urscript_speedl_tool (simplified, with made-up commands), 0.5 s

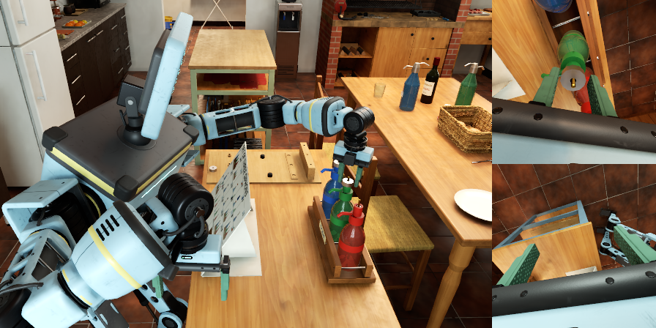R -91 582 522, 0 100 -1, -100 0 3, 110. L 340 678 1067, 0 100 0, 87 0 -49, 42. Base. Camera 941, 1 50 86, 100 -2 0

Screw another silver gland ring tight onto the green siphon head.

right: speedl(in_tool([0.000, 0.000, 0.000, 0.00, 0.00, 0.00]), a=5)
right: rq_move(0)
left: speedl(in_tool([0.000, 0.000, 0.000, 0.00, 0.00, -0.01]), a=5)
left: rq_move(255)
set_base([0.000, 0.000, 0.000])
